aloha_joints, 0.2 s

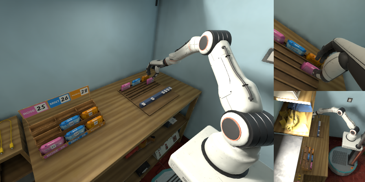R joints 28 52 74 -100 -33 96, 826 -266 924, 23 4 -97, 97 12 23, 34, tips 21 39 176, 33 94 178, 9 94 178, -14 57 93, -30 56 85. Torso joints 578. Base. Camera 56 459 1493, 65 -48 -59, -57 -82 4
[0.493, 0.905, 1.289, -1.751, -0.575, 1.669, 0.25, 0.021, 0.039, 0.176, 0.033, 0.094, 0.178, 0.009, 0.094, 0.178, -0.014, 0.057, 0.093, -0.030, 0.056, 0.085, 0.578, 0.000, 0.000, 0.000]

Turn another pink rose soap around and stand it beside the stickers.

[0.495, 0.914, 1.270, -1.782, -0.571, 1.688, 0.25, 0.021, 0.038, 0.176, 0.033, 0.094, 0.178, 0.009, 0.094, 0.178, -0.014, 0.056, 0.093, -0.030, 0.055, 0.084, 0.578, 0.000, 0.000, 0.000]
